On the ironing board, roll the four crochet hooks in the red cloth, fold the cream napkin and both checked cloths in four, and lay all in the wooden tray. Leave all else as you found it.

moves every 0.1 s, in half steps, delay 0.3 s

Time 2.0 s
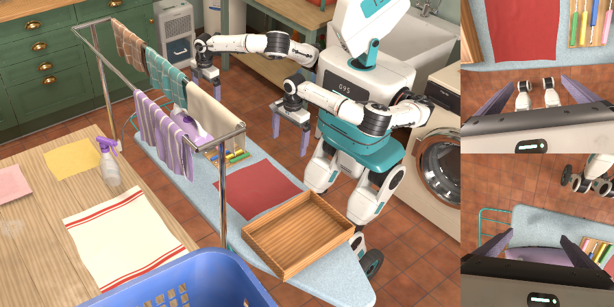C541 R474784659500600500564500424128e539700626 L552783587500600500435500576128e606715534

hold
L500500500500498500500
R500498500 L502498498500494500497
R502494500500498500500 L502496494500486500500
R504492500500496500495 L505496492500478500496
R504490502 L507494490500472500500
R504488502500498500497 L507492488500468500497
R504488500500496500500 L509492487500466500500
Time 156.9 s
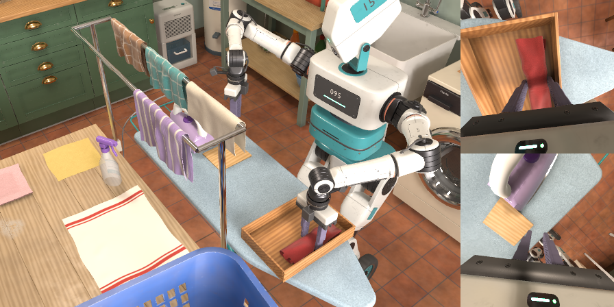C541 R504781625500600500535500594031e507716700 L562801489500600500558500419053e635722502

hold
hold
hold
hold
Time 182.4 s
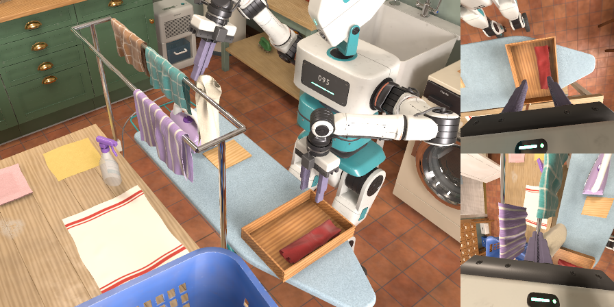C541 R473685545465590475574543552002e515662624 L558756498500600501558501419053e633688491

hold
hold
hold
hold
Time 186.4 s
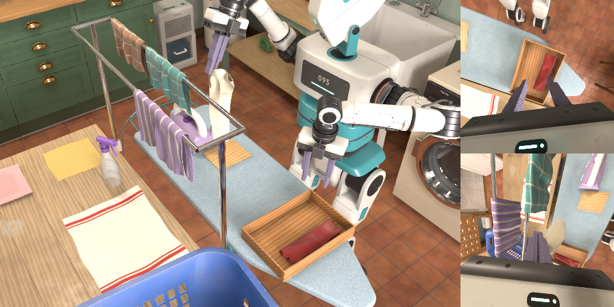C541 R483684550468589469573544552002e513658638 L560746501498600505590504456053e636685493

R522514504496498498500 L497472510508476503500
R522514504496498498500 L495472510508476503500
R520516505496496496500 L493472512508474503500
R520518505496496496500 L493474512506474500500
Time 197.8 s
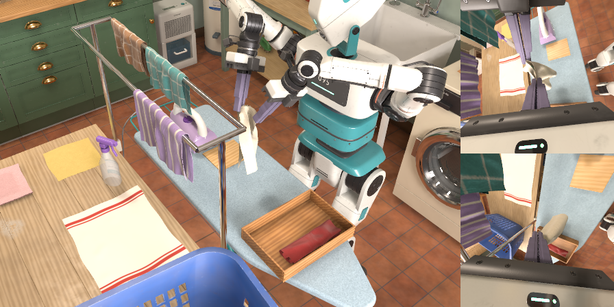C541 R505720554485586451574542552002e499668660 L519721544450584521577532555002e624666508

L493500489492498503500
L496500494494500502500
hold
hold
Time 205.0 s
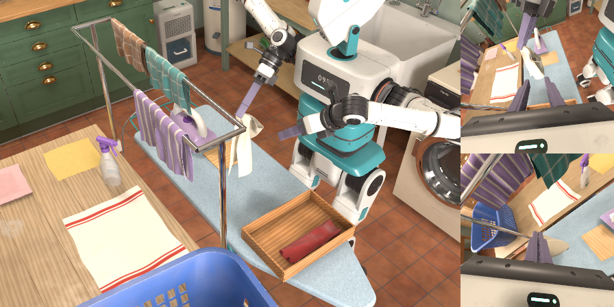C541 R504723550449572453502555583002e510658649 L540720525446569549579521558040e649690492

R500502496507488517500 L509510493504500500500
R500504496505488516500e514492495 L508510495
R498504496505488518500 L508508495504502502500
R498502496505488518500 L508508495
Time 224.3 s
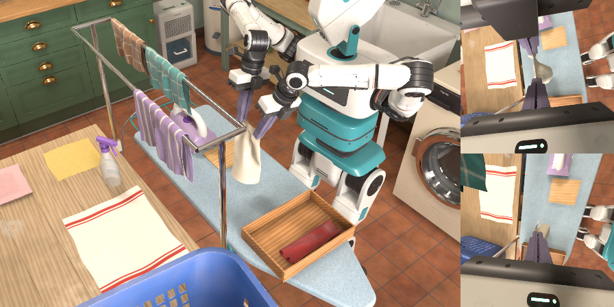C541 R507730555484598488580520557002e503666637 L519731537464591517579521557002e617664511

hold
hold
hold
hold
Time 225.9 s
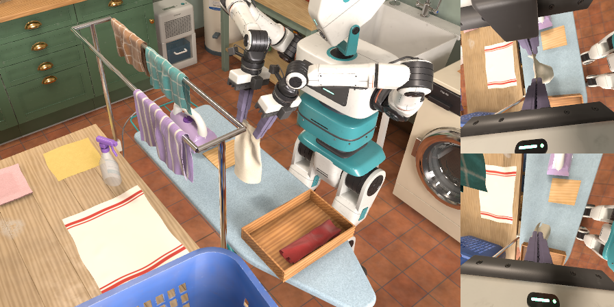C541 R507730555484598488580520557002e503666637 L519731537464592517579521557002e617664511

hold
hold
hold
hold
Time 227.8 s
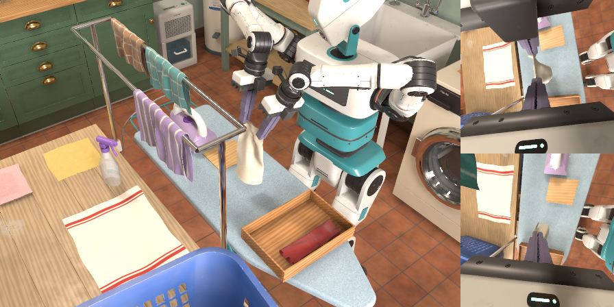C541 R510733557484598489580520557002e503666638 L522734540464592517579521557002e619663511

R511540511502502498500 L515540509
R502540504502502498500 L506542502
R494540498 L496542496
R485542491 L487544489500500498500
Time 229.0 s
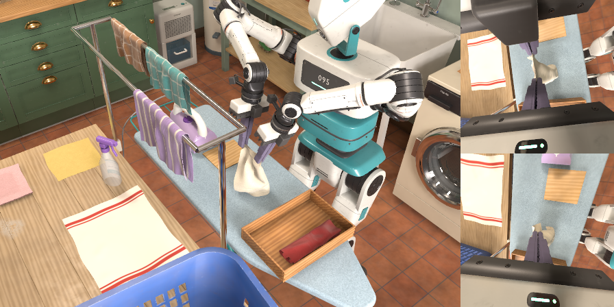C541 R507757555486599490580517557002e498674633 L520759538467593518580517557002e611669508

R465530480498500504500 L470532476
R465528480 L470532476498500502500
R465528480500500504500 L470530476
R464528477498500504500 L470530474498500502500
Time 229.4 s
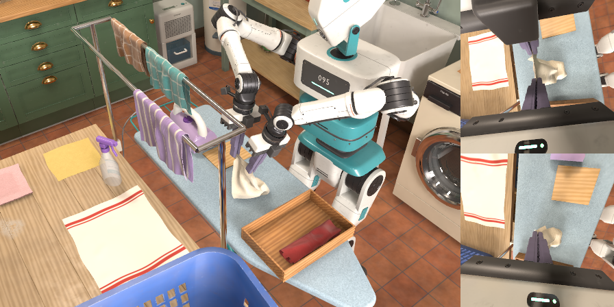C541 R501764551485598489580518557002e496679630 L513765533466593517580519557002e605674507

R463528479 L470532476498500502500
R467526482498500504500 L471528478498500502500
R473522484e503508486 L475524480498500502500
R481514491e503506488 L485516485498500502500e490522493
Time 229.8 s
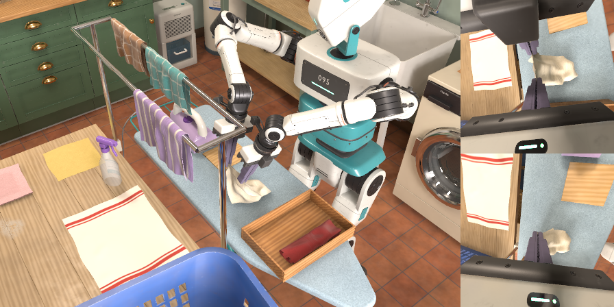C541 R494770545483598488580520557002e495683626 L506771528465592516580520557002e599680506

R486508495 L491510491e497518492
R492504497 L496506494e498510496
Le500504498
hold
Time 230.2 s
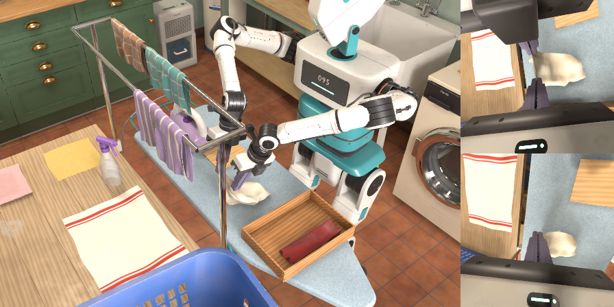C541 R489775542482598487579522557002e494686623 L501775524463592515580522556002e595686505

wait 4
R492498499500502504500 L496502496498500502500
R486498495498502506500 L491502491496500504500
R479498490495500508500 L485502487496500506500
R473498484493500512500 L475500482493498510500
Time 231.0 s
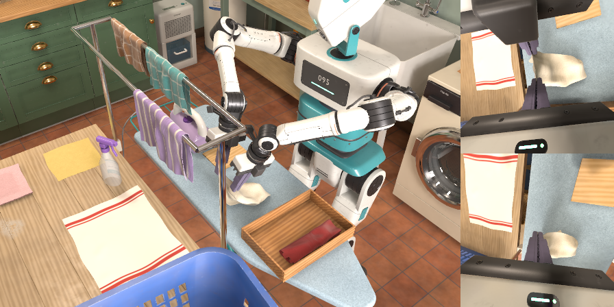C541 R489775542482598487579522557002e494687622 L501776524463592515579522556002e595687504

R465498480491500515500 L467500478489498513500
R462496475489500515500 L466498476489500515500
R462496473489502515500 L464498473489500517500e496508498
R462496475489502517500 L464498473489500515500e496514496
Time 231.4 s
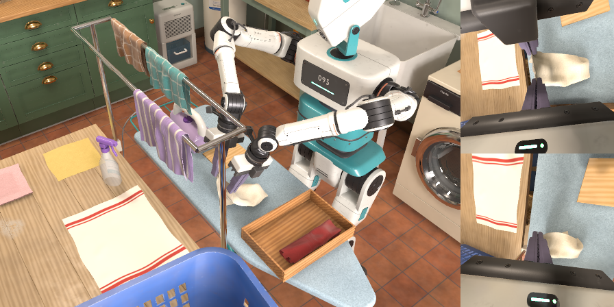C541 R486775540478596484578527556002e495687621 L498776522460591513578527556002e594687505

R466496478489500517500 L466498478491500513500e494510500
R471496480491500513500 L471498482491500513500e492504503
R479496486493500510500 L479498486493500510500e496500504
R489498491496500506500 L489500491496500506500
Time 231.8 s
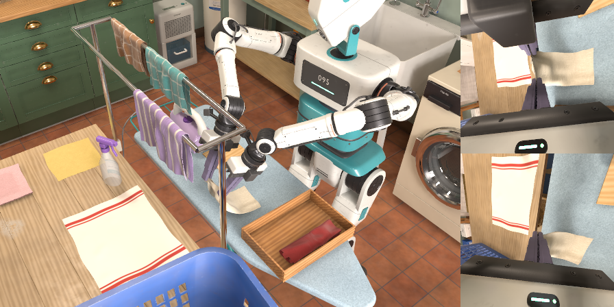C541 R478774534467592477575540553002e496686620 L490775517449586505574541553002e593688505

R494498496
hold
L500500500
hold
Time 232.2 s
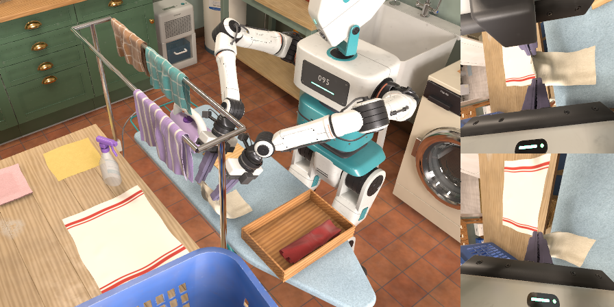C541 R472774530459587472571550550002e496686619 L485775513442582500571550550002e592689506

hold
R502504502 L502504500
R506510504498498500500e491508507 L504508502500500502500e504504494
R512518507496496500500e485514515 L510514505498500504500e507506490
R522524508494494502500e466546526 L513518509498500504500e509506491
R528524508494494502500e441604540 L515518511498500504500e508500495
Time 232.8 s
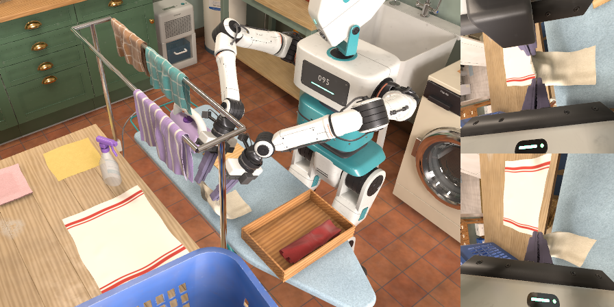C541 R472774530459586471571550550002e496687619 L485775513442582500571550550002e591689506

R517516511494496502500e445620542 L515516511498500504500e506496498
R509512515494498504500e465598536 L515512511496500506500e506494498
R523512518492496505500e478594533 L525514518496500506500e515510485
R531514520491496507500e486598531 L530516524496502506500e538562449
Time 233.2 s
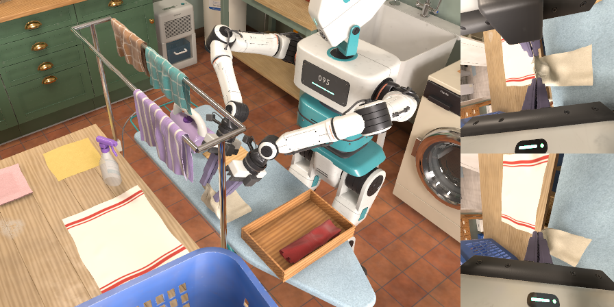C541 R477778532460585467568552551002e488699624 L487779515440580499569553549002e593690504

R531514520491498507500e494594526 L529514522495500508500e551606431
R531516518491498507500e500582524 L527512514493498512500e552614444
R531518520492496505500e504572522 L527514514493500510500e543602463
R531520520492496503500e506562523 L525516514495500508500e534590476
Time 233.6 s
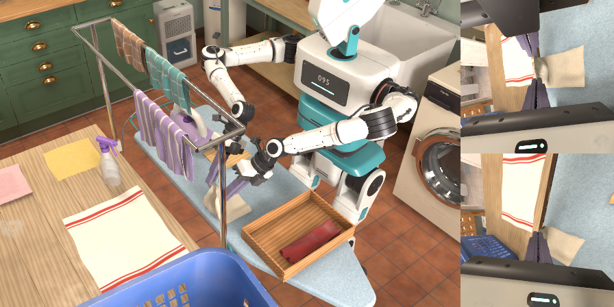C541 R481781536458582461565558550002e482721632 L492782519437577497567557547002e598695499

R529522520494496504500e508558523 L523520514495500508500e531582488
R529524516494496506500e511554521 L523522514495500508500e526576494
R525522516494496504500e511546521 L521522512496500506500e524564500
R521520514494496504500e511536521 L517520511496500504500e516550499
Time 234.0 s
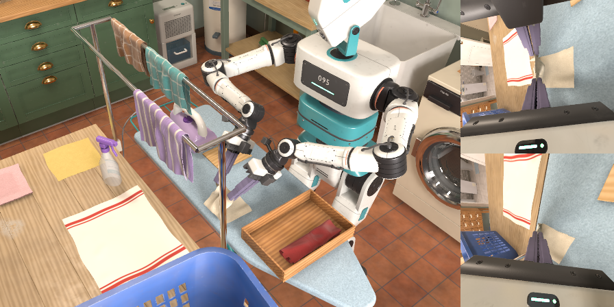C541 R488785540455577454561563547002e483737638 L499785522432573493563563545002e607718490

R513516509e507524515 L512514507e512534501
R508510507e503514508 L508508503498500502500
R504504502500500500500
L500502500
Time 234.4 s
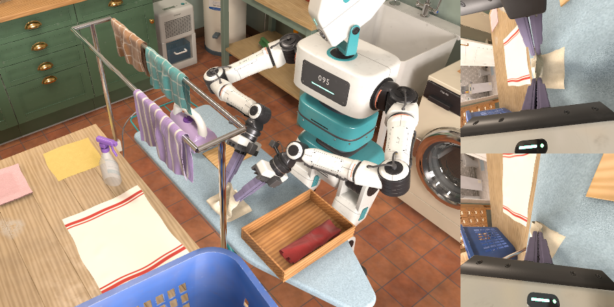C541 R493789543455574450558567546002e485748642 L503789525429570492560567543002e612732489

hold
hold
R504500504 L504502502
R508502507500498498500 L508504505e506518502
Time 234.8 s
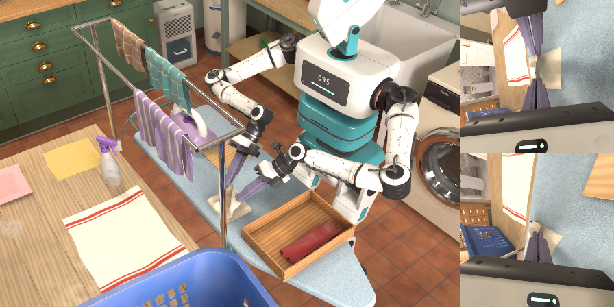C541 R494791544454572448557568545002e486750643 L504791526428569491560568542002e614734489

R513506511500496496500 L514508507502498498500e508522503
R519510513500496496500e505514514 L517512509502498496500e508520501
R519518513500496494500e511528517 L517516509502500496500e510520503
R517522513500496494500e513532519 L516522507502500496500e512522505
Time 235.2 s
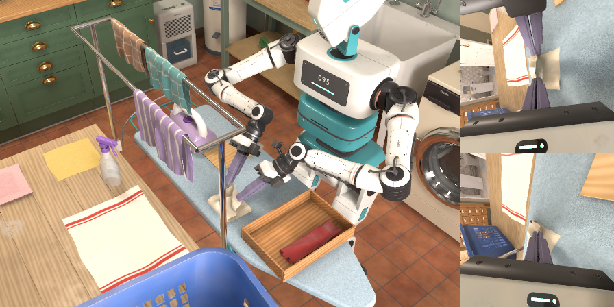C541 R496791545456573448558568546002e486750643 L505791527428569491560568543002e614736489

R513522511500496494500e511522519 L512524503502498496500e508524505
R510522507502496494500 L508524501502498496500e504522506
R506520504 L504520498500498496500e504520504
R502514504502498498500 L502514498e502518506
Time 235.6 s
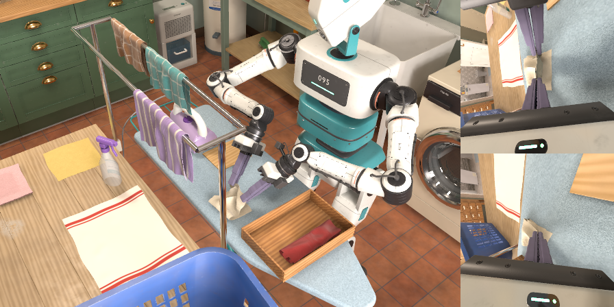C541 R500796548460575447559565548002e488755647 L509795529430571493562565544002e616740490

R500506502500498498500 L500506496500498498500e500510504
L500502496
R500500502
hold
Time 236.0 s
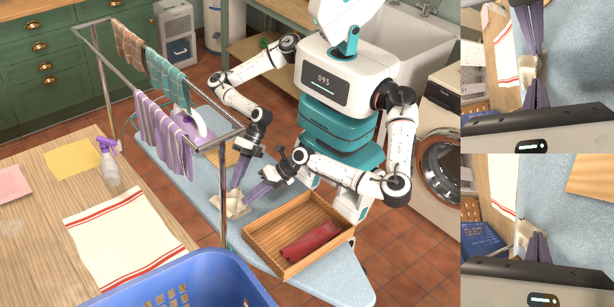C541 R501799548463576447560563550002e489756649 L510799530432573493563563545002e617745491

hold
R502500504 L504500496
R504500504502500500518 L508498495498500500520e510508501
R504500504 L506498494e512516503
R502498504 L504498494e508516505
Le504508502
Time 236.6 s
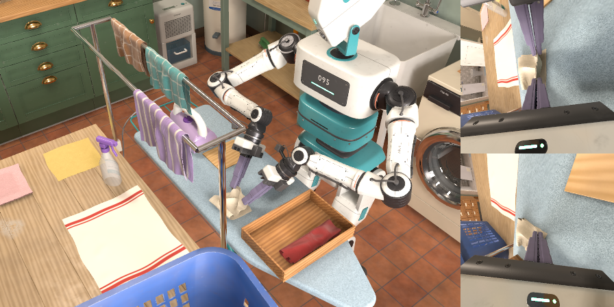C541 R501799549464576447560563549002e489757649 L510799530432573494563563546002e617745491

R500498502 L502498504
R504498506 L508498507
R509496511500500498503 L518498507502500498503e514510501
R517490521502500496500 L533492508e526516502
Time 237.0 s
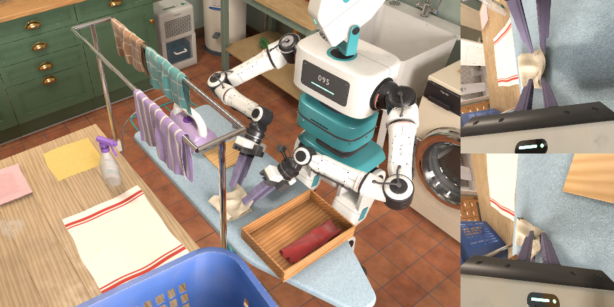C541 R501799549463577447560563550020e489756649 L511798529432573493563563545022e619748492

R520484529504502494503e502504506 L541486511502500494506e528514500
R514474527509502491500e498498500 L538476505505498486500
R504466522513502487500 L528466496505496480506
R499454520515504483500 L521454491506494476500
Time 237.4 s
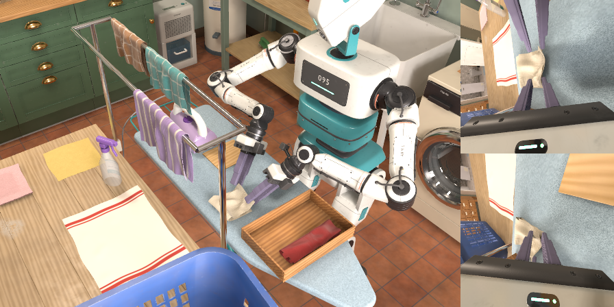C541 R503798551464577448560562550023e488756651 L514798530433574494564562546025e623750492

R497446520515504481506 L519446491506494474505
R492444522515504481500 L515446493506494474500
R488444523515504481504 L508452497506496474504
R486446525515504483500 L502458496504496474500
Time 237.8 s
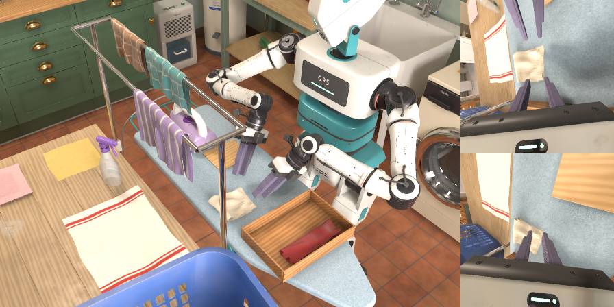C541 R505792557470584454566553553026e487753650 L522792531441581495569553549037e621745490

R484446527515504485503e486458493 L499460492504496476503
R482452527515504487500e486452497 L495466492504496478500
R482458525513504489500e486448505 L495474492503498482500
R487472519509504491500e489458509 L494484494503498488500
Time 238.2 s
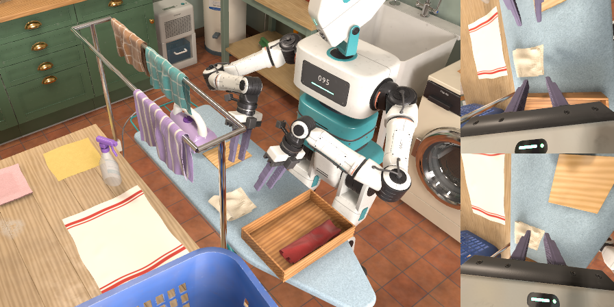C541 R503777563483593467575534557036e484746647 L525779529460592497576535554046e611737490

R491482511506502494500e493472508 L496490496501498492500
hold
L500500498
R500500500
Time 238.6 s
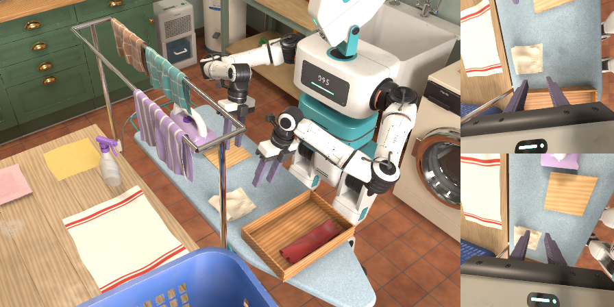C541 R499768568491597476579522557039e481735648 L524773528473596499579522557049e603731492

hold
L498500500
L492504501
L484508501500500498500
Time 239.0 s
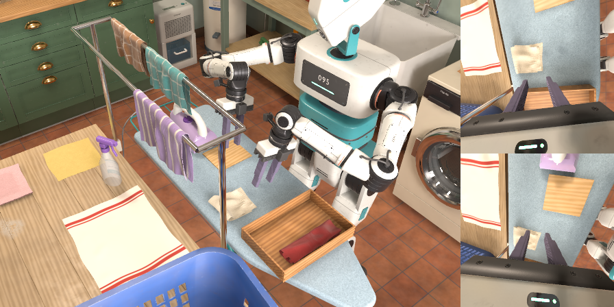C541 R499767569491597477579520557039e481734648 L524772527475597499579521557049e602730493

L472516502500500494500
L460522503501500492500
L450528504501500490500
L446534504501500488497
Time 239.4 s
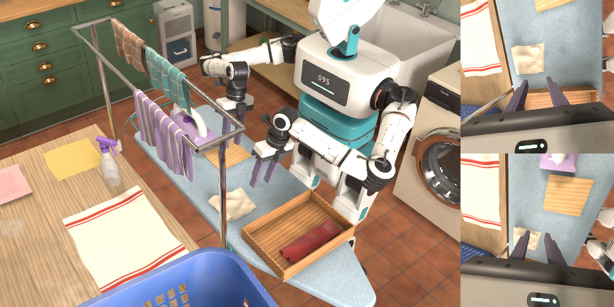C541 R499767569491597477579521557039e481734648 L521774527476597499580520557049e601730493

L446538504501498490500
L446540504501498490500
L448540502501500490500
L448542502501500490500
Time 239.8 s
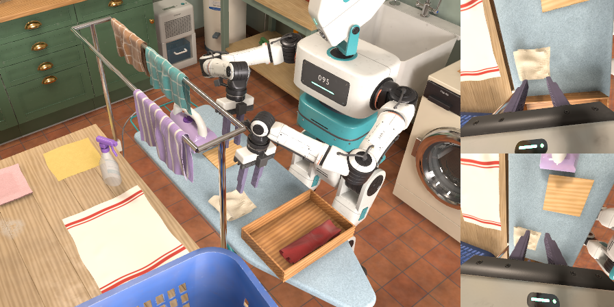C541 R499767569491597477579521557039e481734648 L512780528484599500581513557049e590730500

L448546502499500490500
L452548503499500490500
L470548502499500492500
L486544499
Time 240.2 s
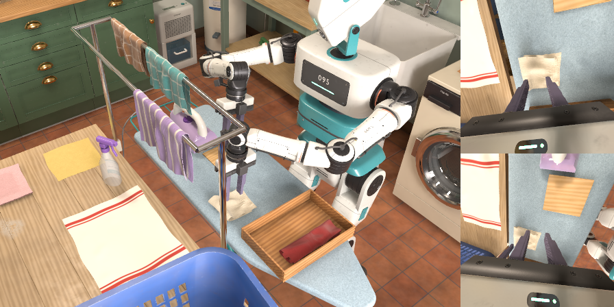C541 R499767569491597477579521557039e481734648 L498790529495600501581504558046e577731512

L496534498
L498522500
L500512500
L500504500
